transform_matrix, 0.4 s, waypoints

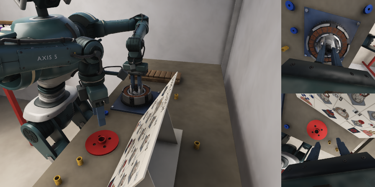R 343 -218 183, -1 -1 -100, 70 -72 0, 52. L 339 145 94, 0 0 -100, -100 1 0, 20. Base. Camera 607 -600 531, -27 81 -52, 95 30 -3
right matrix: 0.716 0.698 -0.011 0.343 0.698 -0.716 -0.010 -0.218 -0.014 0.000 -1.000 0.183; gripper: 0.052
left matrix: -0.005 -1.000 -0.005 0.339 -1.000 0.005 -0.002 0.145 0.002 0.005 -1.000 0.094; gripper: 0.020
base: 0.000 0.000 0.000

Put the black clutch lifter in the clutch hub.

right matrix: 0.716 0.698 -0.011 0.343 0.698 -0.716 -0.010 -0.218 -0.014 -0.001 -1.000 0.183
left matrix: -0.005 -1.000 -0.005 0.339 -1.000 0.005 -0.001 0.145 0.001 0.005 -1.000 0.084; gripper: 0.000
